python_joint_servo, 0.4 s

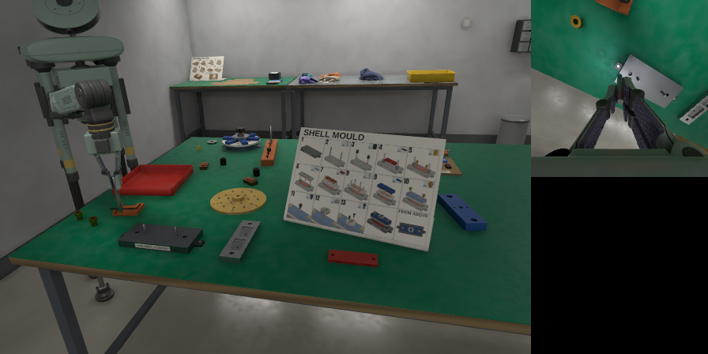R joints 28 104 -90 39 -81 100 -148, 905 -96 184, 0 0 -100, 34 94 0, 9. Torso joints 607. Base. Camera 1901 -256 552, -76 52 -38, 58 82 -5
arm.servo_j([0.489, 1.809, -1.578, 0.681, -1.416, 1.748, -2.590])
arm.gripper.move(0.009)
torso.move(0.607)
base.move(0.000, 0.000, 0.000)

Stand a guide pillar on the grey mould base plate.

arm.servo_j([0.406, 1.776, -1.598, 0.574, -1.435, 1.725, -2.631])
arm.gripper.move(0.000)
